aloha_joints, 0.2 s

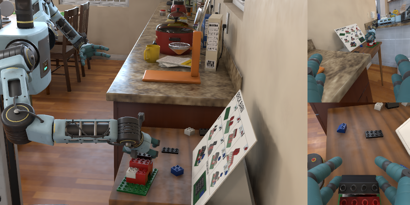R joints 16 63 -15 83 112 -75 12, 494 -336 85, 25 73 -64, 95 -32 1, 51, tips 18 -34 131, 19 33 131, -19 37 131, -19 -37 131. L joints 30 128 -80 120 23 79 117, 283 339 242, 42 -91 -7, -89 -40 -21, 112, tips 19 66 131, 19 -66 131, -19 -66 131, -19 66 131. Torso joints 632. Base. Camera 432 -1496 682, 7 94 -35, 100 -7 3
[0.528, 2.228, -1.401, 2.087, 0.397, 1.376, 2.043, 1.00, 0.019, 0.066, 0.131, 0.019, -0.066, 0.131, -0.019, -0.066, 0.131, -0.019, 0.066, 0.131, 0.280, 1.092, -0.260, 1.454, 1.959, -1.302, 0.212, 0.45, 0.018, -0.034, 0.131, 0.019, 0.033, 0.131, -0.019, 0.037, 0.131, -0.019, -0.037, 0.131, 0.632, 0.000, 0.000, 0.000]

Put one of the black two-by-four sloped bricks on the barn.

[0.528, 2.228, -1.401, 2.087, 0.397, 1.376, 2.043, 1.00, 0.019, 0.066, 0.131, 0.019, -0.066, 0.131, -0.019, -0.066, 0.131, -0.019, 0.066, 0.131, 0.290, 1.087, -0.265, 1.436, 1.959, -1.318, 0.197, 0.46, 0.019, -0.034, 0.131, 0.019, 0.033, 0.132, -0.019, 0.002, 0.122, -0.019, -0.003, 0.123, 0.632, 0.000, 0.000, 0.000]
